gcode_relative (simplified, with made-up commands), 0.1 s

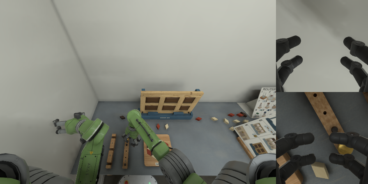R 349 54 70, -29 12 -95, 49 87 -3, 20, tips 18 -18 130, 18 18 130, -18 18 131, -18 -18 130. L 359 365 369, 39 83 -40, -70 55 45, 66, tips 19 41 146, 18 -41 147, -18 -41 146, -18 41 146. Base. Head 0 45. Camera 114 1 826, 71 0 -71, 0 -100 0

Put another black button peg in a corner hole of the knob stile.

T1 G91 G1 X-5.8 Y11.7 Z0.8 A-1.8 B-4.5 C-0.2 S19.9
T2 G91 G1 X-0.2 Y0.3 Z0.0 A0.0 B0.0 C0.0 S65.8
